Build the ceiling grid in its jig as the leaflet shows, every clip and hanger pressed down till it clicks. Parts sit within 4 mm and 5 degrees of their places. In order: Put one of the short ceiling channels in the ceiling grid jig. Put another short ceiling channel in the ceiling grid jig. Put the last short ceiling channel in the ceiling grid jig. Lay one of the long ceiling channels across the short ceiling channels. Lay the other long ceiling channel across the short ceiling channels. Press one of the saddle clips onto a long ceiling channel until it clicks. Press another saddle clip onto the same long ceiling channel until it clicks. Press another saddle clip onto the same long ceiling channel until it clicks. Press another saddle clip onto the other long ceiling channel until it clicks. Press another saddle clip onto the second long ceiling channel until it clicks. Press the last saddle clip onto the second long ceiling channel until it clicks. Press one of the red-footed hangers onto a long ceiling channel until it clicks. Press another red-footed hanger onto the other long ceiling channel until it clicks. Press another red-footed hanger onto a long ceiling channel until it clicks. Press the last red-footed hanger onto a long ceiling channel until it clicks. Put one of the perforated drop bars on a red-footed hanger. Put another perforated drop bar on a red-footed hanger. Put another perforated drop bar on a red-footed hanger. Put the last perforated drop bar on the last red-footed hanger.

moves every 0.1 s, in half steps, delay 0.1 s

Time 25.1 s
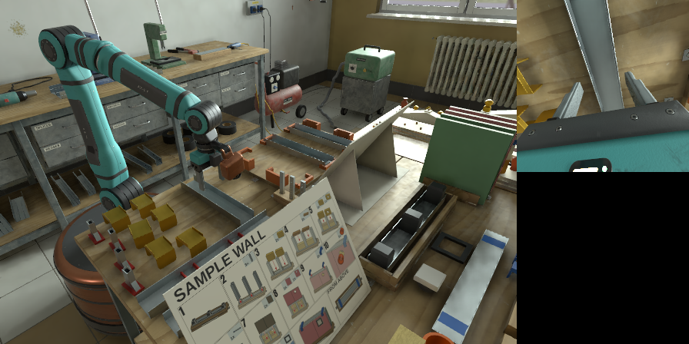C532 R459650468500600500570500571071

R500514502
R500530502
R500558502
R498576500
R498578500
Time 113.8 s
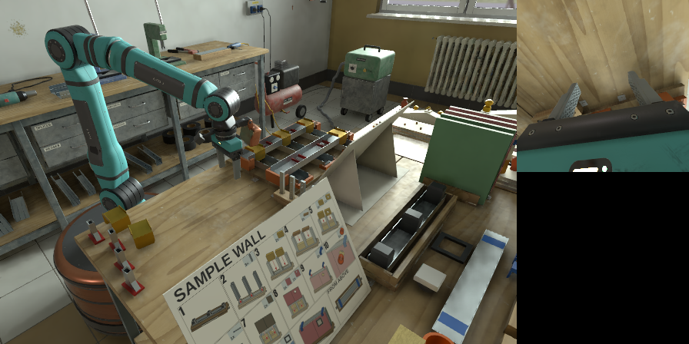C532 R468642469501600500440500580081

R377500402500506502500
R377500402500506502500
R375500403498506502500
R375500401498506500500
R375500403498506500500
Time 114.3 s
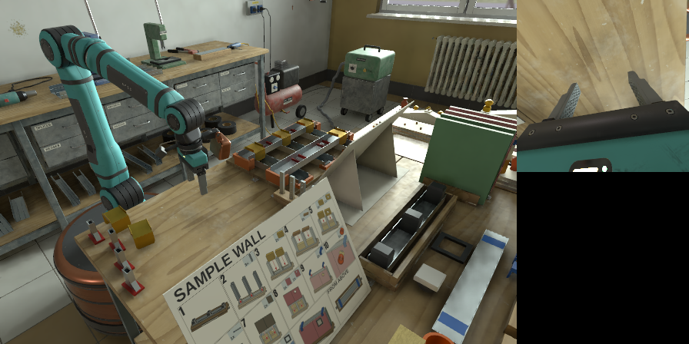C532 R445643450500600501444500583081

R377502400498506500500
R377504402
R377506402498504502500
R384510408
R395512416
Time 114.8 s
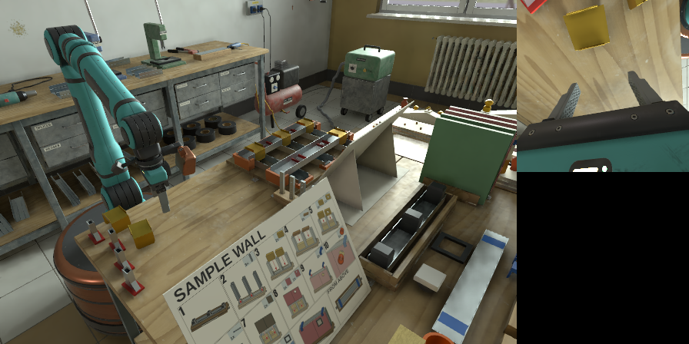C532 R421644432501600501446500584081

R419520435
R446526458
R473522477
hold
hold
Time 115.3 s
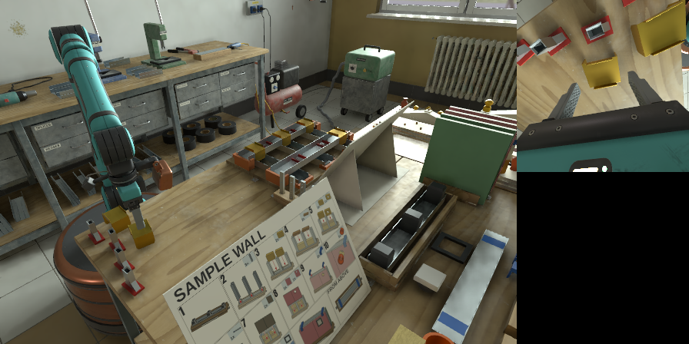C532 R410649423500600501446500584081

hold
R498498502
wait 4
R500498504
hold
hold
hold
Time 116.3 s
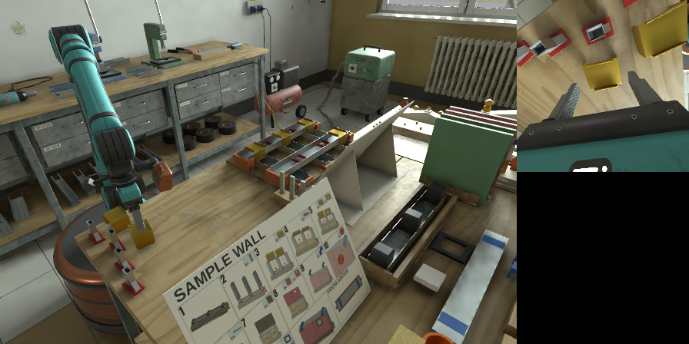C532 R410649423500600500446500584081

hold
R498512502
R498530502500502500500
R498554502
R500570502
R500570502
R500560502
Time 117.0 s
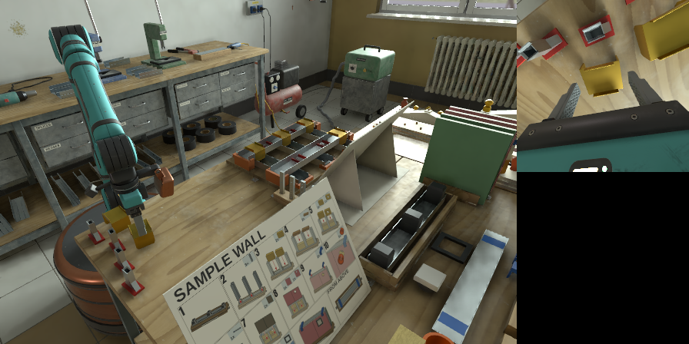C532 R410657423500600500447500585081

R498538502
hold
hold
R500500500498500498460
R500498500498500500460
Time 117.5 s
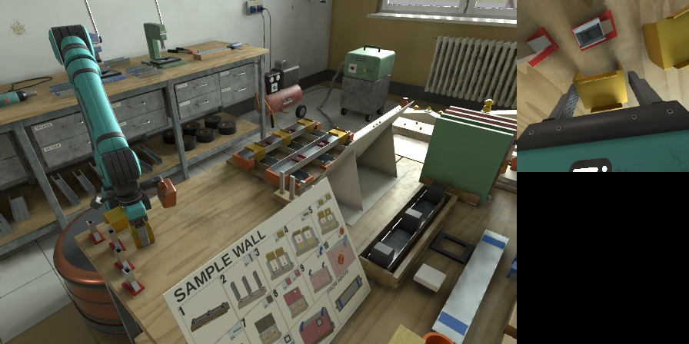C532 R410664424500600500447500585081

R500498500500500500460
R498498502500500500490
R498494502500500500490
R498480502500500500490
R505462505
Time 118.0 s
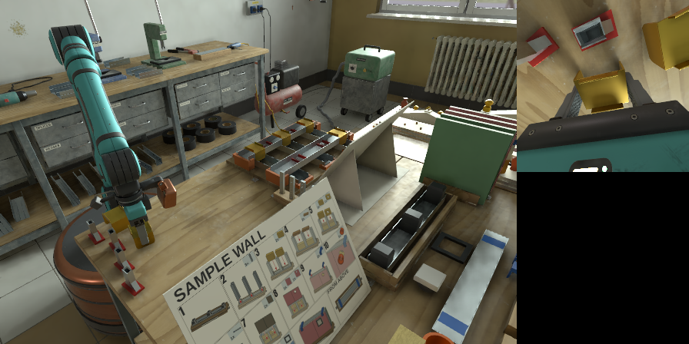C532 R410664423500600500447500585066

R522438517
R545424535
R572424558500498500500
R594432573500496500500
R609446585500494498500
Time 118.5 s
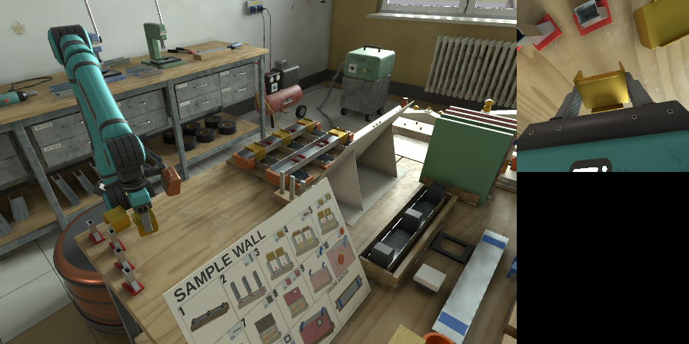C532 R418652429499600500447500585066

R618456590500494498500
R620466594502494498500
R623472596502492498500
R625478595502492498500
R625482597502492500500
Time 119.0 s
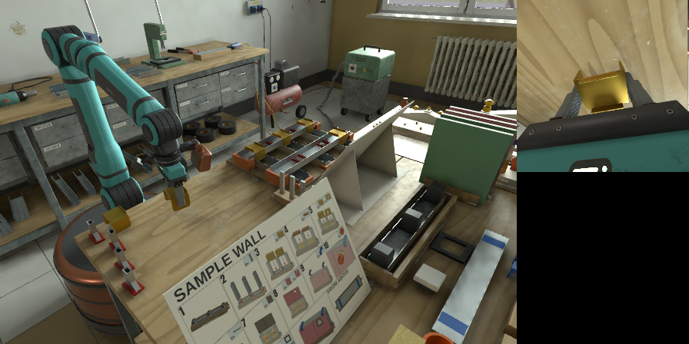C532 R440644445500600500443500582066

R625486595502494500500
R625488595502492500500
R625490595
R625490595502492498500
R625490595500492498500
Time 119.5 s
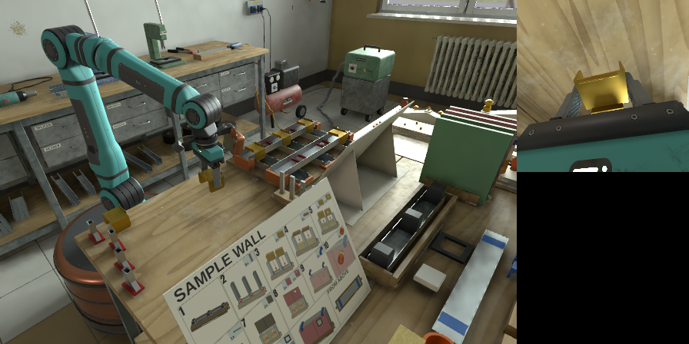C532 R465642463499600500440500580066

R625492597
R625490597500494498500
R625492595502494500500
R625492595502492500500
R625492595502492500500
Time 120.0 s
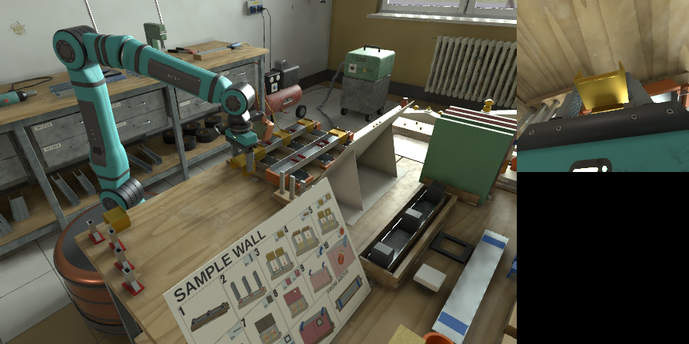C532 R489640481499600499436500577066

R625492595502492498500
R625492595502492498500
R625492595
R625492595502492500500
R624494593500494500500
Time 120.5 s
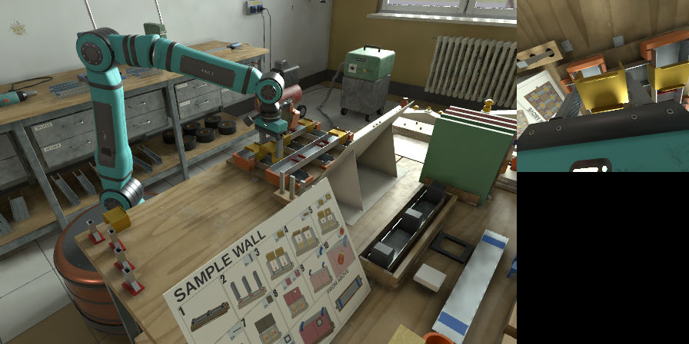C532 R513639499500600500432500574066

R624494593500492500500
R624496593
R622496594502494498500
R616500588
R602504578
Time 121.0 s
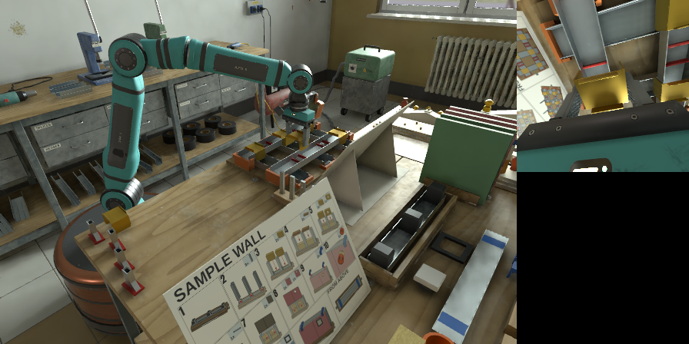C532 R538638517499600500429500571066

R576514559
R549522536
R525520519
hold
R500502502500500500500
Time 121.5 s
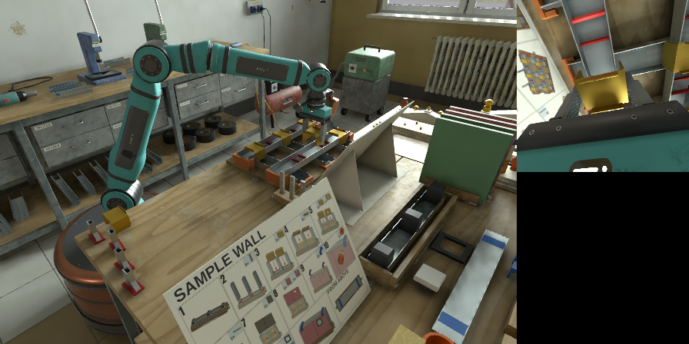C532 R551642527500600500429500570066

hold
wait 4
R498496496
hold
hold
R498510496
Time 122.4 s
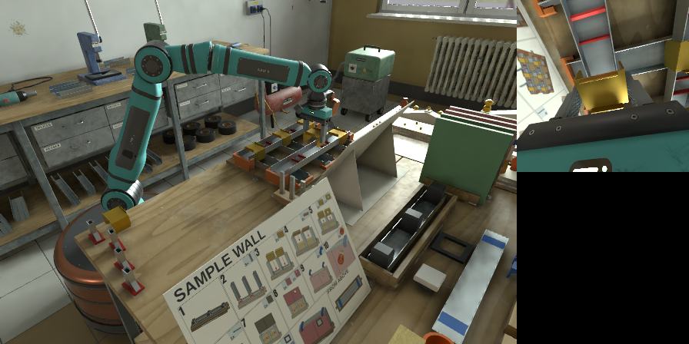C532 R551642527500600500429500570066

R498524496
R498534496
R498536498
R498538498
R498538498
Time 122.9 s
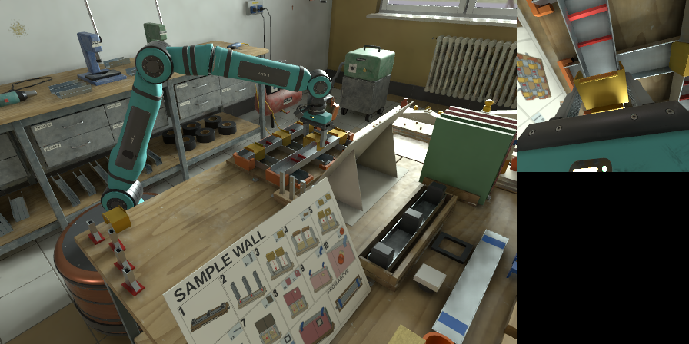C532 R551648527499600500429500570066

R498540498
R498538498
R498536500
R498534500502500498500
R498532500
